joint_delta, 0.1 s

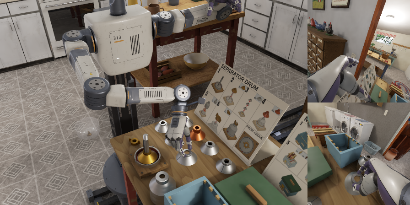R joints 78 5 -96 81 -141 97 -34, 626 19 128, 36 18 -92, 50 -87 2, 18, tips 15 24 124, 15 70 125, 6 44 67, -10 42 60, -22 40 54. L joints 71 91 -9 144 73 -92 116, 390 330 556, 78 -35 -53, -53 -81 -24, 96, tips 15 12 123, 21 -106 124, 4 -106 125, -13 -107 122, -28 -104 102. Torso joints 763. Camera 1282 -403 913, -74 33 -58, 44 90 -5

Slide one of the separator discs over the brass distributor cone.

R555570485637551531528485t501508499i500494499m500500498r499501498l500500500 L498505500500501504501500
